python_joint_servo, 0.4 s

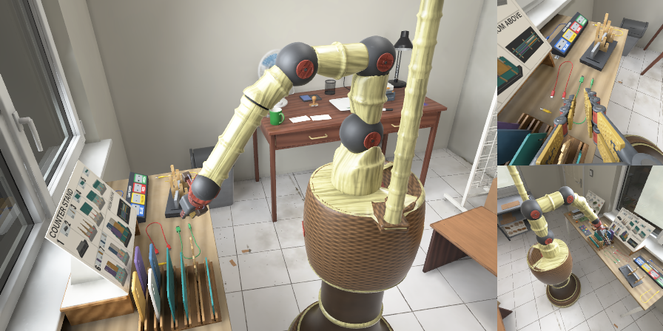R joints -18 -3 80 68 -66 43 -57, 609 10 101, 39 -53 -75, -79 -62 3, 17. Torso joints 302. Base. Camera 325 1002 871, 5 -86 -51, -100 -3 -6
arm.servo_j([-0.322, -0.060, 1.391, 1.179, -1.155, 0.756, -0.990])
arm.gripper.move(0.017)
torso.move(0.302)
base.move(0.000, 0.000, 0.000)

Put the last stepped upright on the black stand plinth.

arm.servo_j([-0.524, 0.179, 1.270, 1.008, -0.899, 1.057, -0.817])
